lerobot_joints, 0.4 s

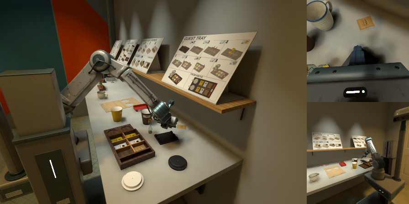R joints 101 38 -28 98 75 58 64, -129 -579 817, 39 -56 -73, -82 -57 0, 0. Torso joints 354. Base. Camera -744 -148 1264, 83 -42 -37, -45 -89 2
{"j1.pos": 101.3, "j2.pos": 38.3, "j3.pos": -27.7, "j4.pos": 97.7, "j5.pos": 75.3, "j6.pos": 57.6, "j7.pos": 63.7, "grip.pos": 0, "t1.pos": 354.5, "forward.pos": 0.0, "left.pos": 0.0, "turn_left.pos": 0.0}

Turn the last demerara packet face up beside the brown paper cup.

{"j1.pos": 103.6, "j2.pos": 52.6, "j3.pos": -23.6, "j4.pos": 73.3, "j5.pos": 72.2, "j6.pos": 67.4, "j7.pos": 67.5, "grip.pos": 0, "t1.pos": 354.5, "forward.pos": 0.1, "left.pos": 0.0, "turn_left.pos": 0.0}
